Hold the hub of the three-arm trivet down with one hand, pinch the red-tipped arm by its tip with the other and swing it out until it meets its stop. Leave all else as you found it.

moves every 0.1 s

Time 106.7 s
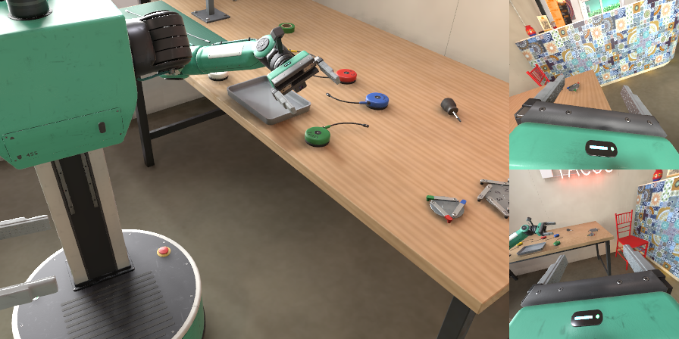C537 R436614360592507539539496408110e337677381 L536630494543506410418543463110e439657594

R499499501 L499499501
R499496501 L499496501
R499489501e500491500 L499489500e501491500
R499481501e500482500 L499481500e500482500
R499476501e500477500 L499476501e500477500
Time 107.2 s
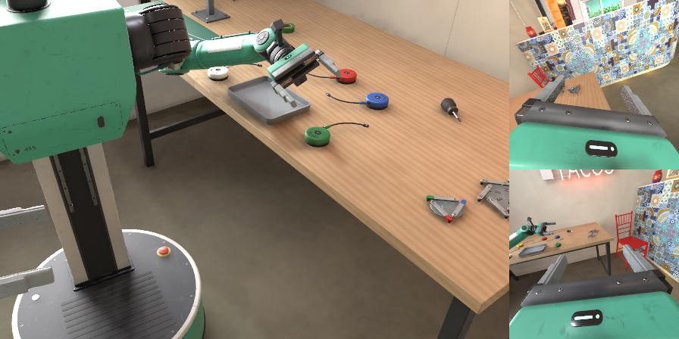C537 R436608360592507539539496408110e337673380 L535625494543506410418543463110e440653594

R499476501e500477499 L499476501e501477501
R499479500e500479500 L499479501e500479500
R499487500e500486502 L499487501e498485499
Re500494502
hold
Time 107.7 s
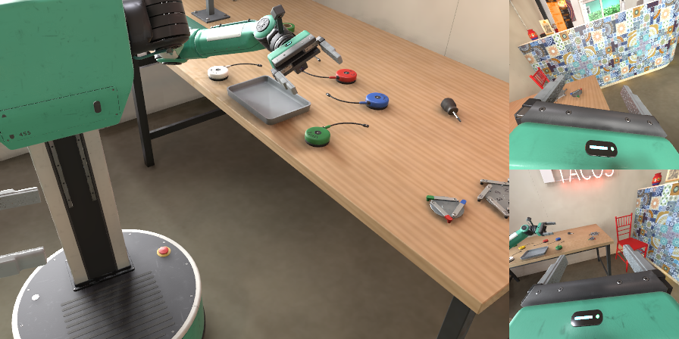C537 R436602360592507539539496408110e337664381 L535618494543506410418543463110e439644594

hold
hold
hold
R503499506502500500500 L500501495506502494500e510509495
R508499511504500501500 L502504490513504487500e520520489
R515500516506500503500 L508508485520505479500e533530481
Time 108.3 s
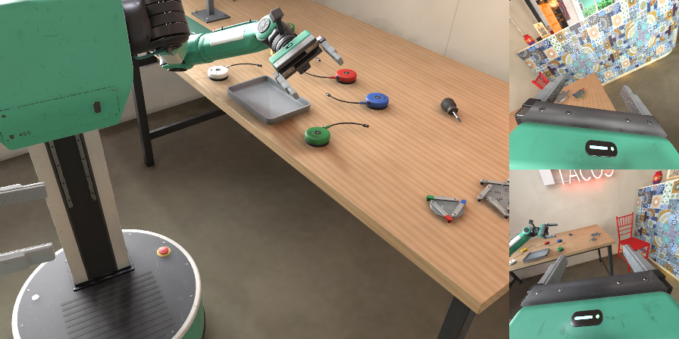C537 R438601363592507539539500408110e338665381 L536619491541512410423557472110e443648592

R518500520508499504500 L514511482526506473500e543530479
R521500524510499505500 L521512480529506468500e550517485
R523501526511500505500 L527512479530507464500e552497497
R524501527512500505500 L532511479530507462500
R524501528512500505500 L536508478528506463500
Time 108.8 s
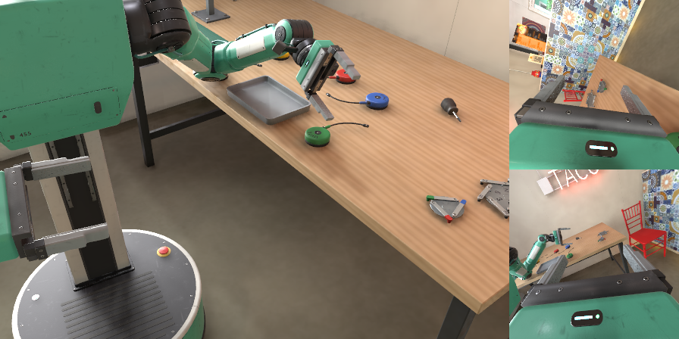C537 R451602375591508541539522411110e344666383 L550626480546532417472594521110e468653587

R524501526511500505500 L538505476525506464500
R524501526511500505500 L540503474523506464500
R524501526512500505500 L540500471522506464500e549481491
R522500526511499504500 L537498472519505467500e545484488
R512500516507499502500 L523498482512503479500e525503483
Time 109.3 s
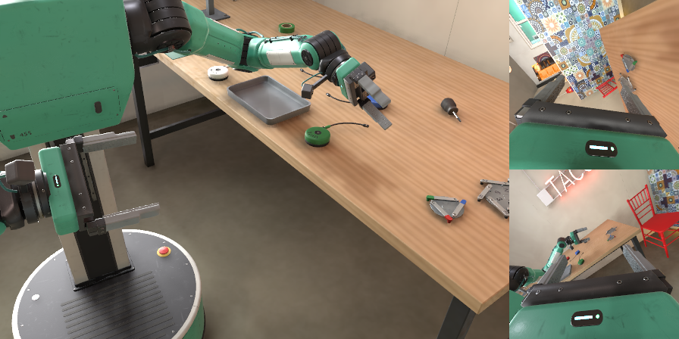C537 R464604389590507543537543417110e354667385 L571627466558531425532577556110e494644583

R503500506502500501500 L508499494e504525478
Le493536475
Le492537471
Le493536468
L500500501500500500500
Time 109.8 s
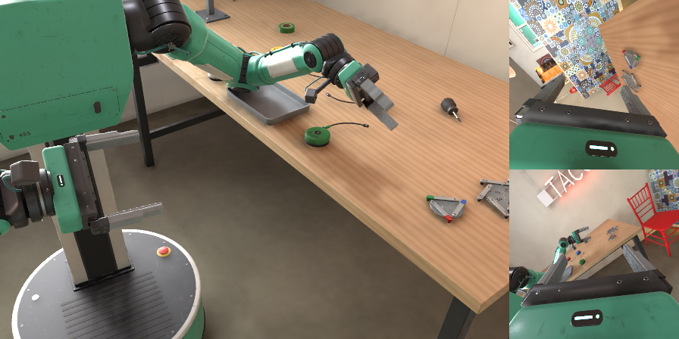C537 R464604389590507543536543417110e354667386 L572627465559531425534575557110e493656574

R500498502
hold
hold
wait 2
R499496501e500497500 L499495501e501497499
R499489501e500489500 L499488501e501490499
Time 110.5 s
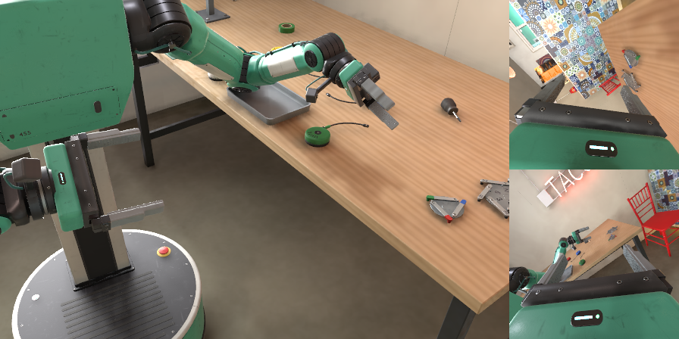C537 R464603389590507543536543417110e355667386 L572626466559531425534575557110e494655574

R498480501e500481500 L498479500e502482499
R497475500e501477499 L498474500e502477499
R498476500e501477499 L498475500e502477499
R499480500e500479501 L499479500e500479500
R499488501e499486502 L499487500e499485500
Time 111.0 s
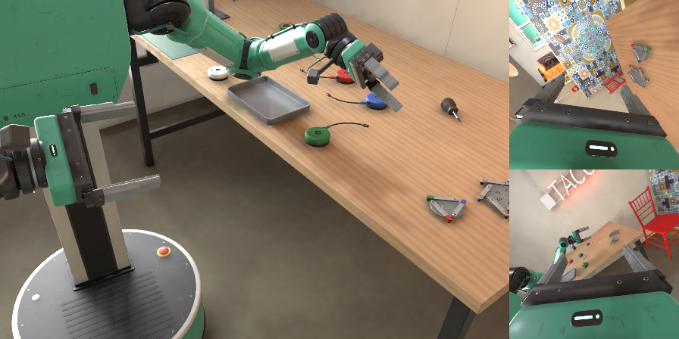C537 R464591389590507543536543417110e355656385 L572615465559531425534575557110e494645573

hold
L498499501
hold
hold
R498498500
L499498500
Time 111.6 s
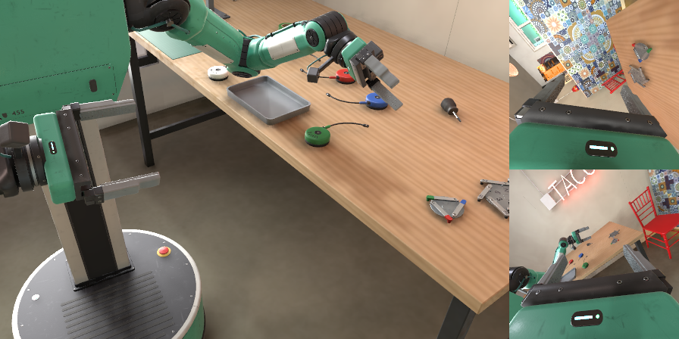C537 R464591389590507543536543417110e354655386 L572615466559531425534575557110e494643573

L501496498501500498500
L504493494501501494500
L508489489502502490500
L511485484504502486500e520491494
L513480479505502481500e525487493
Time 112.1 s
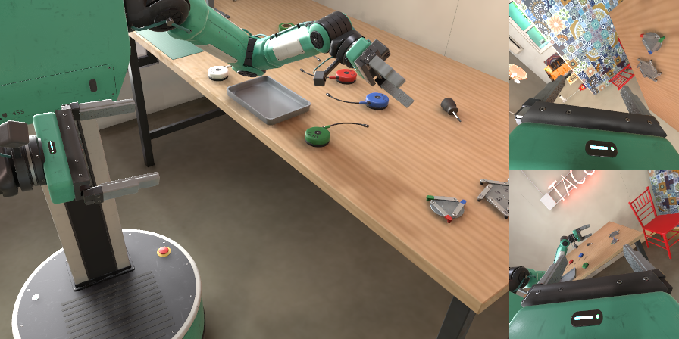C537 R464591389590507543536543417110e354655386 L576611461561525425544568559110e499641572

L513475474506503477500e528485491
L512470470507504473500e531483488
L511466465508506468500e534478486
L507462461510507464500e536474485
L502459458512507460500e537469484
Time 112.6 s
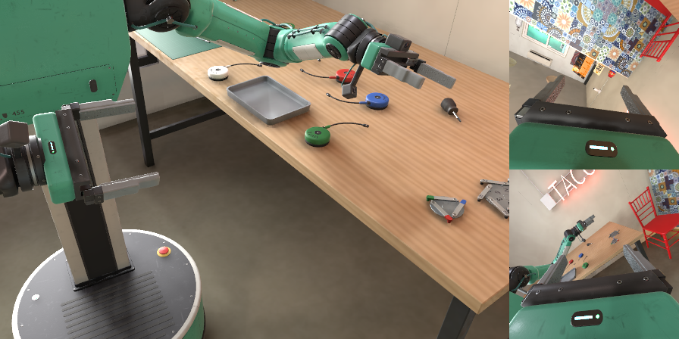C537 R464591389590507543536543417110e354655386 L582595444562504422575527561110e516631566

L496459455513508457500e537464483
L489460453515510454500e536459483
L483464454516511451500e533454483
L478471456518511449500e530449483
L474480459520512447500e526447484
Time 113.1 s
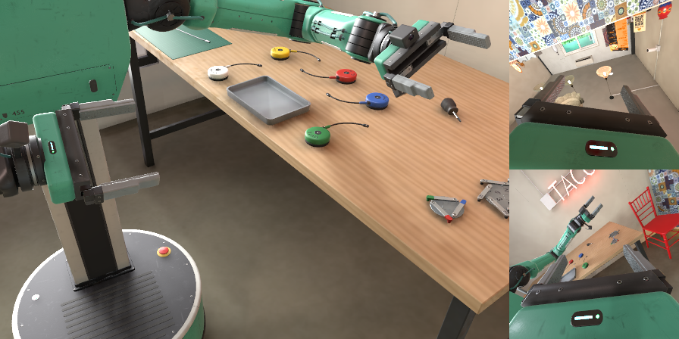C537 R464591389590507543536543417110e354654386 L577577420541482410571444543110e534608557

L474490464522513446500
L478501471524513447500
L484510480526513447500
L492517490528513449500
L502523501530512452500
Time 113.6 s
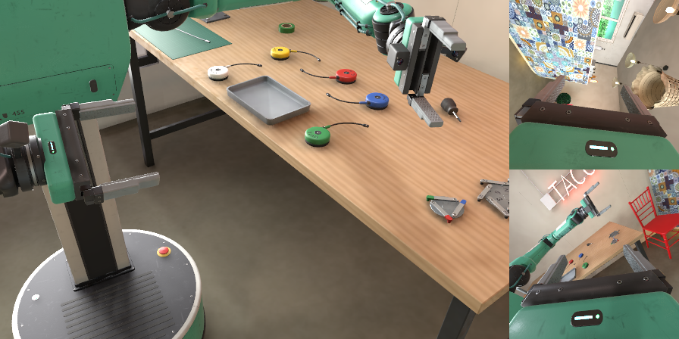C537 R464591389590507543536543417110e354655386 L568579405508503400493400496110e541578550

L514523513530510454500
L522523523530509458500
L530519531530507462500
L535513537530505466500e489454497
L537507541528504470500
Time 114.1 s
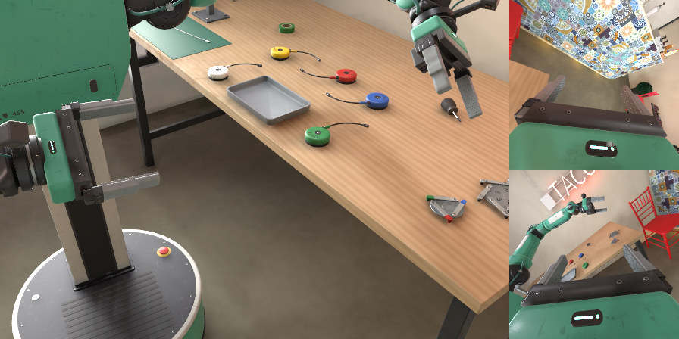C537 R464591389590507543536543417110e354655386 L582591417514550414428446457110e538552549

L536503542526502475500
L532498540522501480500e488469497
L526494536519500484500e490477499
L521494530515499488500e492483499
R499499501 L515494522510499491500e495487497
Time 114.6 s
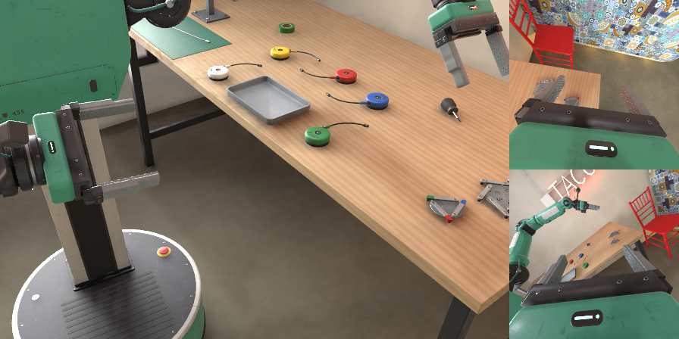C537 R464591389590507543536543417110e354654386 L598590437534570437416493447110e531537550

L507496512506499495500e498493497
Le500497497
L499499501
hold
hold
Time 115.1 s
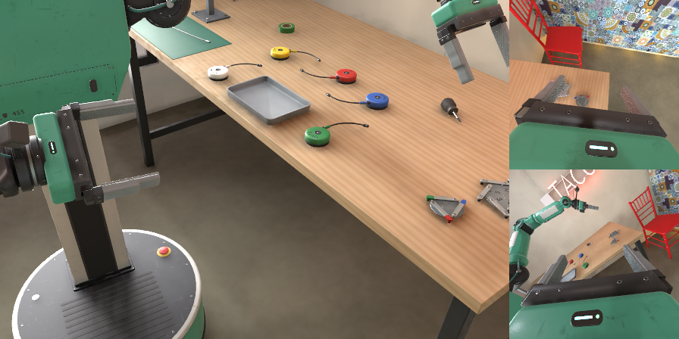C537 R464591389590507543536543417110e354655386 L601590440537572442416500446110e530536550

hold
hold
L497498500
L496497501
hold
hold
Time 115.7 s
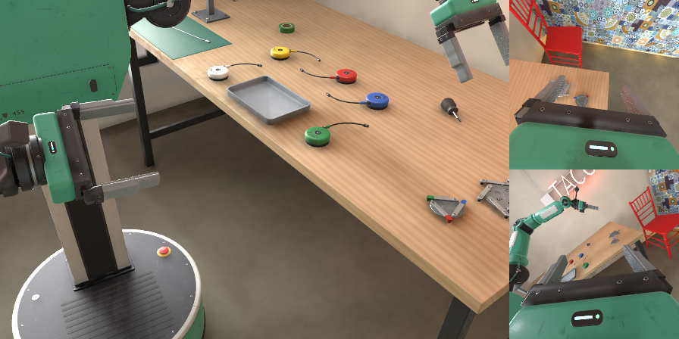C537 R464591389590507543536543417110e354655386 L600589440537572442416500446110e530535550

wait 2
R498501500 L498500500
R498504500e501505500 L498503500e501505498
R498508501e502510500 L498508501e501511498
R499513501e502514499 L499513501e501516498
R499517501e501517499 L499516501e501519498
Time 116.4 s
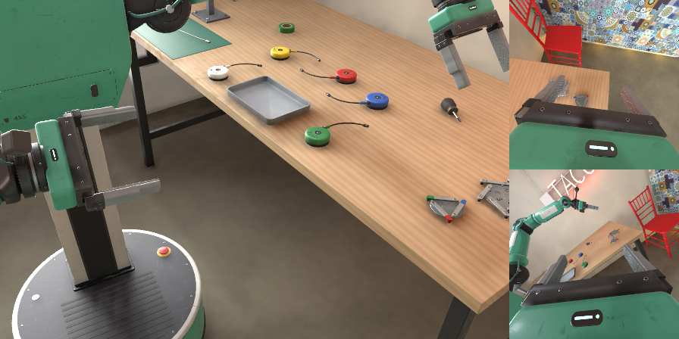C537 R464595389590507543536543417110e354658386 L600593440537572442416500446110e530539550

R499521500e501521500 L498520500e502522498
R498524500e500523502 L498523500e502524498
R498526500e499524503 L498526501e503524498
R499524501e499522502 L498523501e502523498
R499521501e501521500 L498520501e502522498
